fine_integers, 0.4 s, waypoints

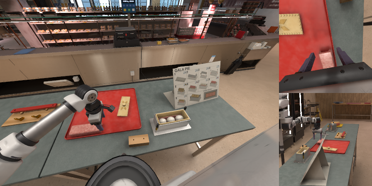R 580 66 951, 0 0 -100, -98 22 0, 72. Base. Camera 247 -31 1439, 67 -27 -69, -37 -93 0
58037,6629,95052,19626,-24459,21,7212,0,0,0

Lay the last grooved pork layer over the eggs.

61276,17266,92660,19570,-24611,28,7212,-6,-6,1
